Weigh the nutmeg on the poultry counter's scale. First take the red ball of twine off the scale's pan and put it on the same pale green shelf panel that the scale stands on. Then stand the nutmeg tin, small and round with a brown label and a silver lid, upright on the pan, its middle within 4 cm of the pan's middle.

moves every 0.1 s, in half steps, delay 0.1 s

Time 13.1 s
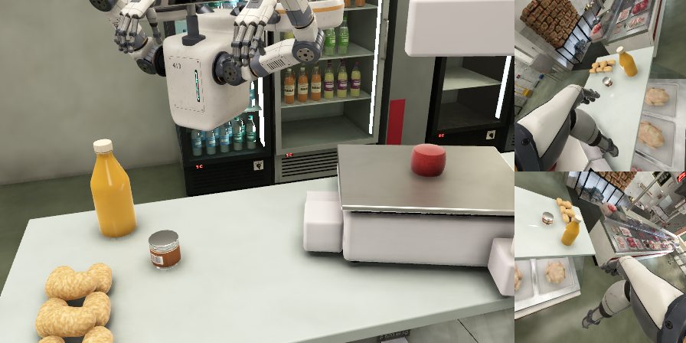C526 R425560588501600499448500415096t515488623i521606624m504606625r487607622l472604602e384533648 L497560541500600501552499585096t515512623i521394624m504394625r487393622l472396602e537565590

hold
L506502498499496503500
L518506496498490505500
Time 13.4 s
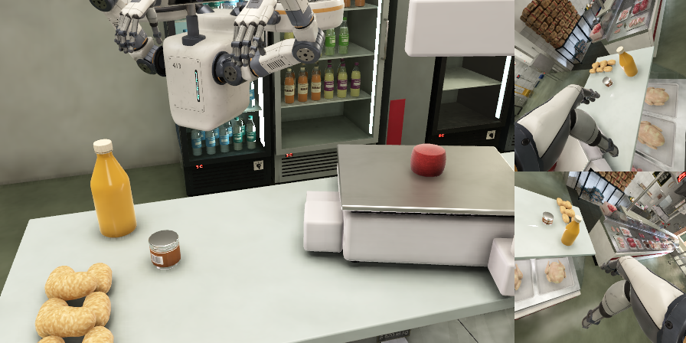C526 R425560588501600499448500415096t515488623i521606624m504606625r487607622l472604602e384533648 L498560541500600501552500585096t515512623i521394624m504394625r487393622l472396602e537565590

L537510490493480511500
L555516488489468517500
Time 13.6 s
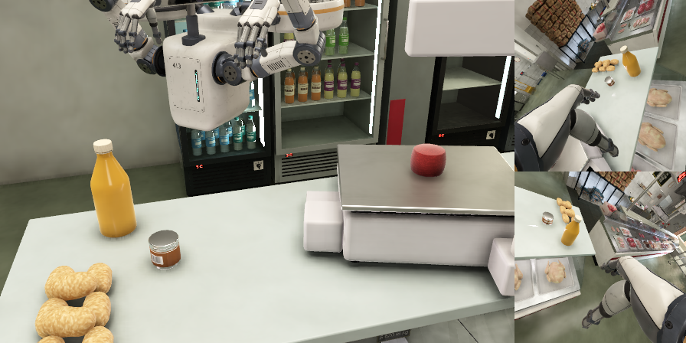C526 R425560588501600499448500415096t515488623i521606624m504606625r487607622l472604602e384533648 L499561541498600500549501587096t515512623i521394624m504394625r487393622l472396602e538567591

L568520483487460522500
L576522480485456523500
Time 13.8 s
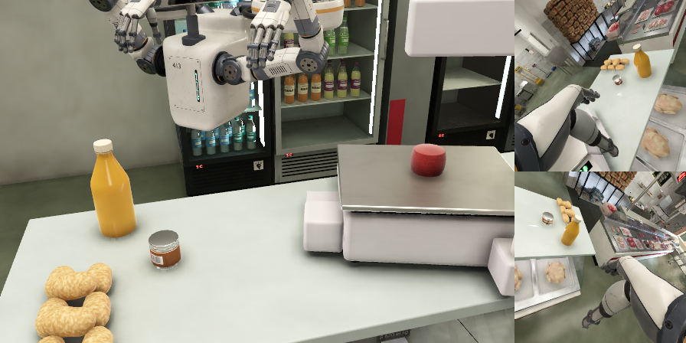C526 R425560588501600499448500415096t515488623i521606624m504606625r487607622l472604602e384533648 L506563539490599494535510593096t515512623i521394624m504394625r487393622l472396602e540573591

L578524479485456523500
L576522480485456523500
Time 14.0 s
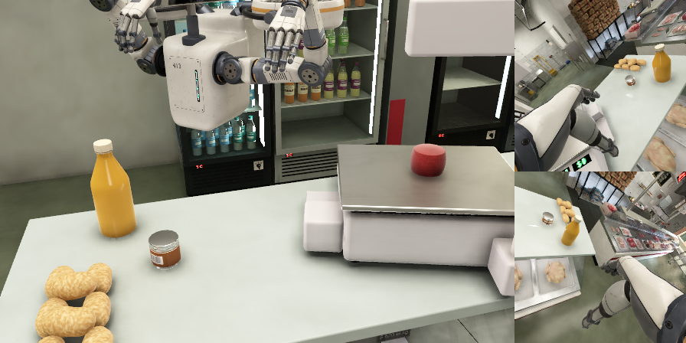C526 R425560588501600499448500415096t515488623i521606624m504606625r487607622l472604602e384533648 L514566536483597486517517597096t515512623i521394624m504394625r487393622l472396602e542582590

L577522478486454525500
L577522478486454525500
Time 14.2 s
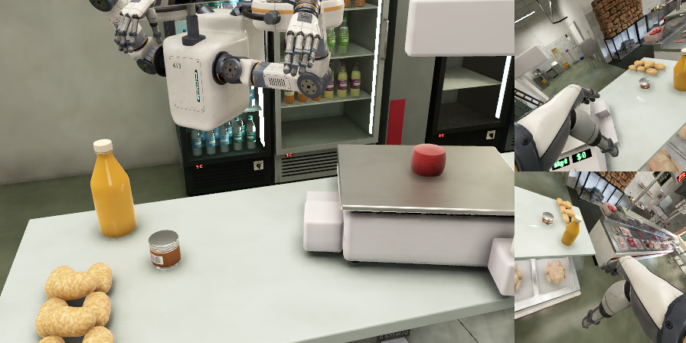C526 R425560588501600499448500415096t515488623i521606624m504606625r487607622l472604602e384533648 L522568533477594476499524597096t515512623i521394624m504394625r487393622l472396602e542590589

L575522478485454523500
L573522477484454521500
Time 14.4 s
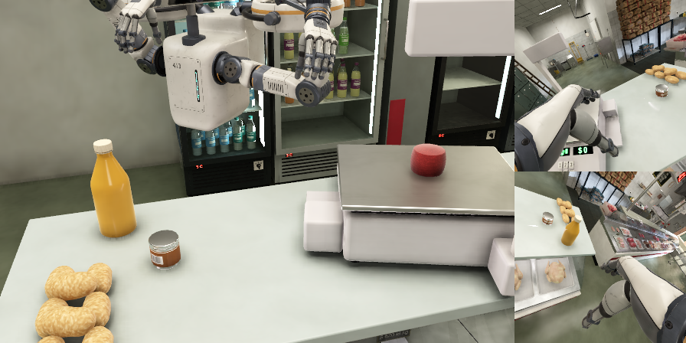C526 R425560588501600499448500415096t515488623i521606624m504606625r487607622l472604602e384533648 L530570530472590467480528594096t515512623i521394624m504394625r487393622l472396602e541597588

L574522474485454523500e490548502
L573522473485454523500
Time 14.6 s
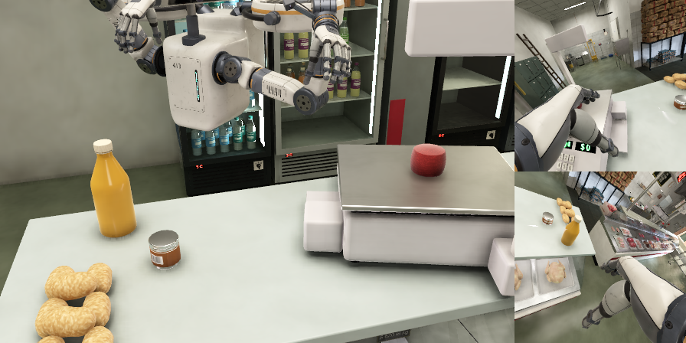C526 R425560588501600499448500415096t515488623i521606624m504606625r487607622l472604602e384533648 L536572528471587459466530589096t515512623i521394624m504394625r487393622l472396602e539603587

L573522473485454523500
L570520471483454523500
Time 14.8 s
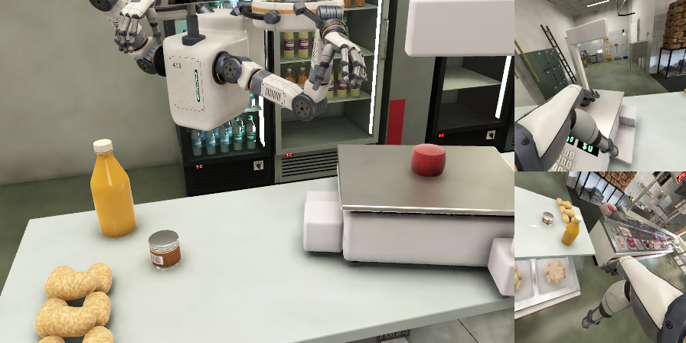C526 R425560588501600499448500415096t515488623i521606624m504606625r487607622l472604602e384533648 L546575524472580448445531577096t515512623i521394624m504394625r487393622l472396602e538607587

L570520470483452523500
L569520468485454523500
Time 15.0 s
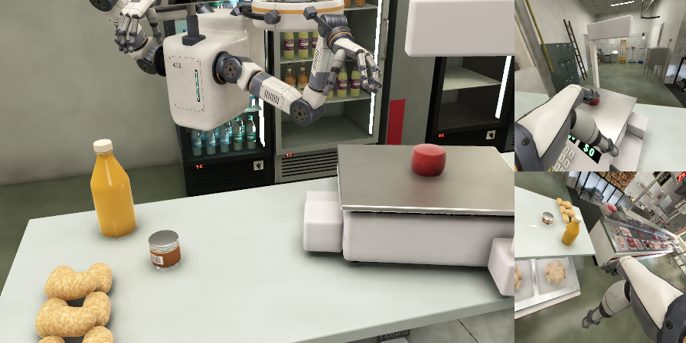C526 R425560588501600499448500415096t515488623i521606624m504606625r487607622l472604602e384533648 L554577520474574438429529564096t515512623i521394624m504394625r487393622l472396602e537611587

L568520466485454523500
L566518467483454523500
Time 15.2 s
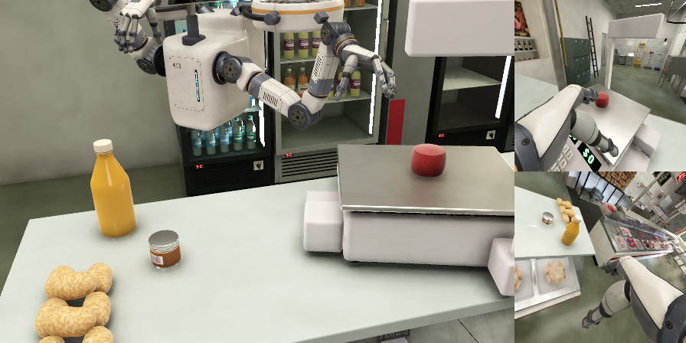C526 R425560588501600499448500415096t515488623i521606624m504606625r487607622l472604602e384533648 L562579516479568430417525550096t515512623i521394624m504394625r487393622l472396602e535614587

L566518465483454523500
L563516463485456523500e501494497
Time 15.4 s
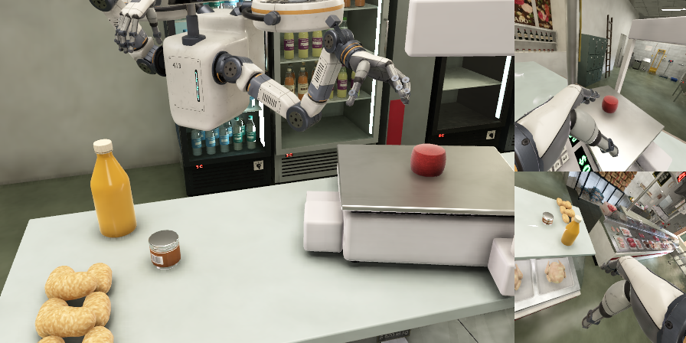C526 R425560588501600499448500415096t515488623i521606624m504606625r487607622l472604602e384533648 L569580512486562423407519532096t515512623i521394624m504394625r487393622l472396602e534615586

L561514462485456523500
L558514461485456523500
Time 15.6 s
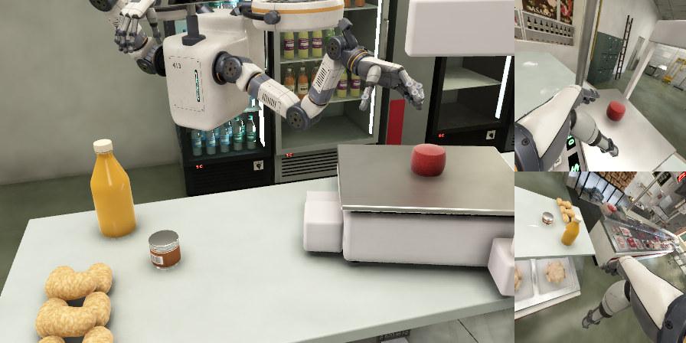C526 R425560588501600499448500415096t515488623i521606624m504606625r487607622l472604602e384533648 L577582508494557418402512516096t515512623i521394624m504394625r487393622l472396602e534614586

L546510468487466518500
L530506478492476512500
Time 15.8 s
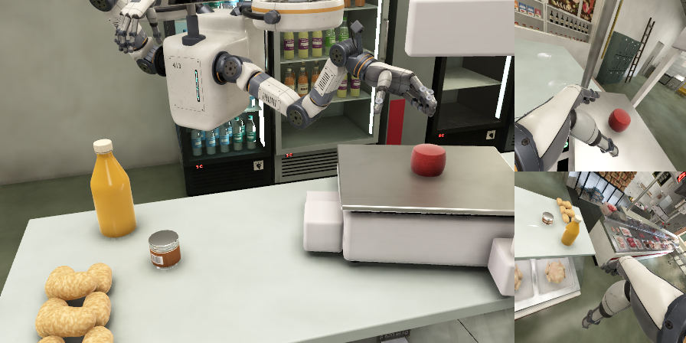C526 R425560588501600499448500415096t515488623i521606624m504606625r487607622l472604602e384533648 L583584504502552415400504500096t515512623i521394624m504394625r487393622l472396602e534612585

L515502490496488506500
L507500497
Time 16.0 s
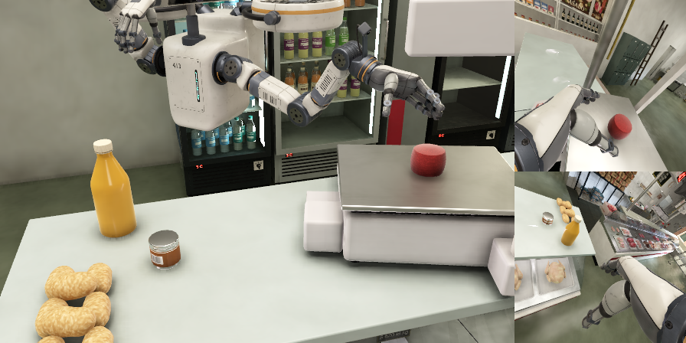C526 R425560588501600499448500415096t515488623i521606624m504606625r487607622l472604602e384533648 L585584502506551414400501494096t515512623i521394624m504394625r487393622l472396602e534610584

hold
hold
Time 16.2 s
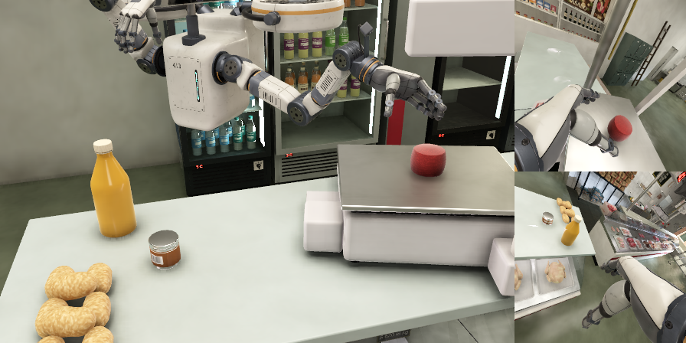C526 R425560588501600499448500415096t515488623i521606624m504606625r487607622l472604602e384533648 L586584502507550414400500492096t515512623i521394624m504394625r487393622l472396602e535609584

L499502498t500499500i500501500m500501500r500501500l500501500
L501510485t500496501i500505501m500505500r500505500l500503502
L501518468t500496501i500506501
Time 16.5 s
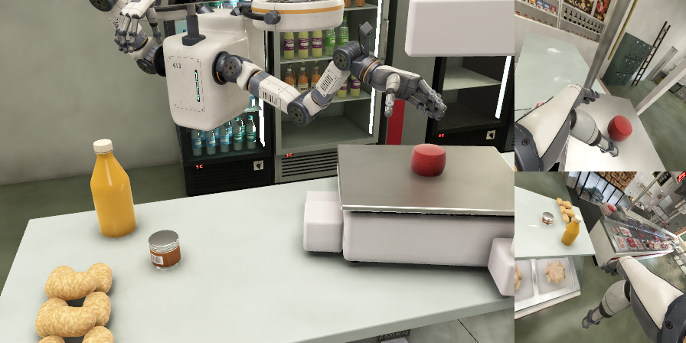C526 R425560588501600499448500415096t515488623i521606624m504606625r487607622l472604602e384533648 L586584502507550414400500492096t515512623i521394624m504394625r487393622l472396602e535609584

L500526453t500494501i500506501m500505500r500505500
L500532444t500496501i500501500m500501500r500504500l500504502
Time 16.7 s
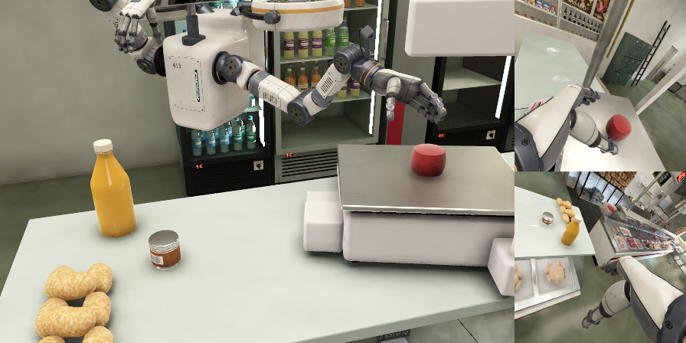C526 R425560588501600499448500415096t515488623i521606624m504606625r487607622l472604602e384533648 L587586498507550414400500492096t515509624i521399625m504398625r488397622l472398603e535608583

L500532442t500487502i500506501m500503500
L500532444498502501500t500499500i500501500m500503500
